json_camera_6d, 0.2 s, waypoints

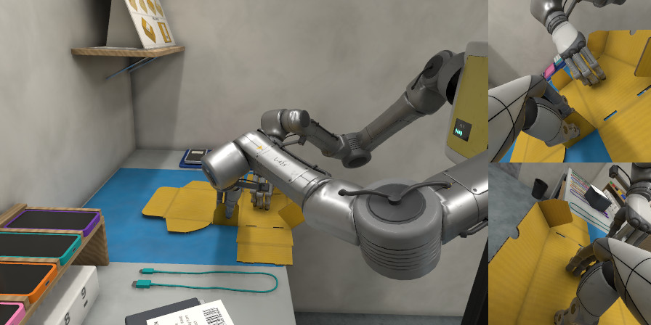R 70 107 1023, -5 94 34, -31 31 -90, 67, tips 12 9 134, 25 92 136, 7 92 135, -11 93 131. L -38 123 888, -11 84 53, -8 53 -85, 0, tips 17 -42 135, 25 -56 136, 6 -58 134, -11 -58 131. Base. Camera 1316, 3 -94 -34
{"right": {"position": [0.070, 0.107, 1.023], "rotation": [0.951, 0.144, -0.273, -0.306, 0.308, -0.901], "gripper": 0.067, "thumb": [0.012, 0.009, 0.134], "index": [0.025, 0.092, 0.136], "middle": [0.007, 0.092, 0.135], "ring": [-0.011, 0.093, 0.131]}, "left": {"position": [-0.038, 0.123, 0.888], "rotation": [0.990, 0.139, -0.011, -0.083, 0.527, -0.846], "gripper": 0.000, "thumb": [0.017, -0.042, 0.135], "index": [0.025, -0.056, 0.136], "middle": [0.006, -0.058, 0.134], "ring": [-0.011, -0.058, 0.131]}, "base": [0.000, 0.000, 0.000]}

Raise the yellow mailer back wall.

{"right": {"position": [0.071, 0.121, 1.029], "rotation": [0.951, 0.137, -0.277, -0.307, 0.312, -0.899], "gripper": 0.067, "thumb": [0.012, 0.011, 0.135], "index": [0.026, 0.091, 0.136], "middle": [0.006, 0.098, 0.137], "ring": [-0.011, 0.092, 0.131]}, "left": {"position": [-0.031, 0.121, 0.887], "rotation": [0.985, 0.171, 0.001, -0.090, 0.525, -0.846], "gripper": 0.000, "thumb": [0.018, -0.059, 0.129], "index": [0.023, -0.048, 0.132], "middle": [0.006, -0.055, 0.133], "ring": [-0.011, -0.055, 0.131]}, "base": [0.000, 0.000, 0.000]}
